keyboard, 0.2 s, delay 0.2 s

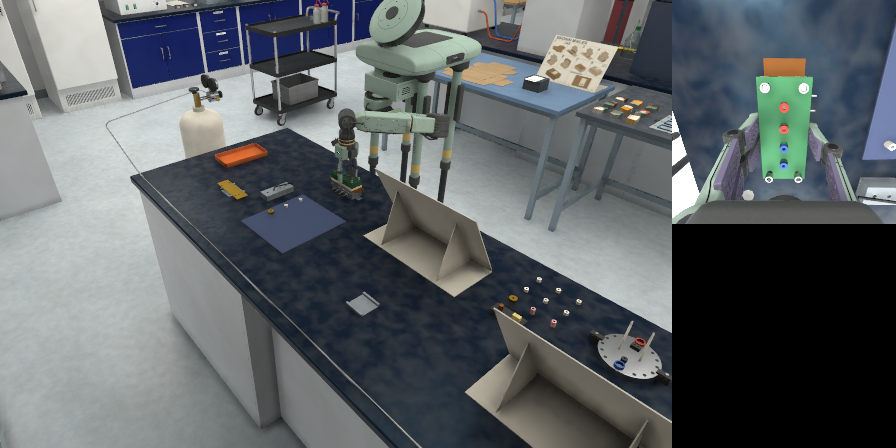R 41 954 1752, 0 100 0, -77 0 -64, 56. Base. Camera 1027, 0 56 83, 100 0 0

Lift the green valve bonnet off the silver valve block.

> r4 x10
